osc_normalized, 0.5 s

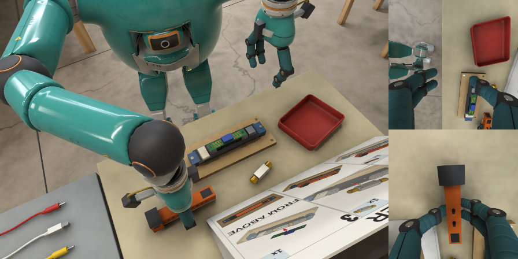R 605 0 886, 0 0 -100, -95 -31 -1, 18, tips 0 -17 144, 12 18 146, -12 18 146. L 368 225 980, 1 0 -100, 95 30 1, 56, tips 0 37 145, 12 -36 146, -12 -36 146. Base. Camera 786 51 1423, -55 0 -83, 13 99 -9

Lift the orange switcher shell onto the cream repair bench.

[-0.001, -0.001, -0.007, 0.000, 0.000, 0.000, 0.54, 0.000, -0.115, 0.039, 0.000, 0.106, 0.027, 0.000, 0.106, 0.027, 0.000, 0.000, 0.000, 0.000, 0.000, 0.000, 0.10, 0.000, 0.000, 0.000, 0.000, 0.000, 0.000, 0.000, 0.000, 0.000, 0.000, 0.000, 0.000]
